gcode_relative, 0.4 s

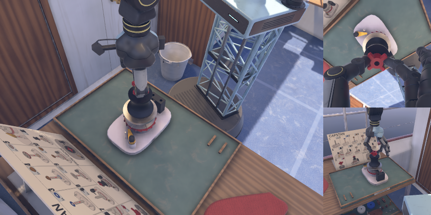R 641 302 227, -1 0 -100, -28 -96 0, 29, tips 0 -27 175, 30 95 176, 0 25 178, -30 94 176. Camera 820 709 699, -34 -51 -79, -88 47 7

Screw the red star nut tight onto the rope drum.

G91 G1 X18.4 Y-30.5 Z0.1 A0.5 B0.1 C7.4 S66.0
M100 (thumb) 0.0 -19.6 0.5
M100 (index) 0.0 21.1 -12.3
M100 (middle) 0.0 17.7 0.1
M100 (ring) 0.0 21.5 -12.4
